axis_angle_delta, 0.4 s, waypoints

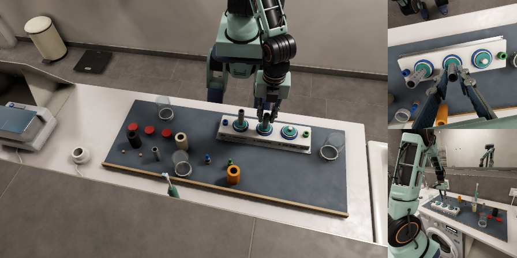R 467 130 131, 1 0 -100, -3 100 0, 25. Base. Camera 1085 81 914, -55 -19 -81, -20 97 -9

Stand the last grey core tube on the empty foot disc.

position: 0.0 0.0 0.5; rotation: 0.74 0.52 -0.42 0.1; gripper: 3.1
base: 0.0 0.0 0.0
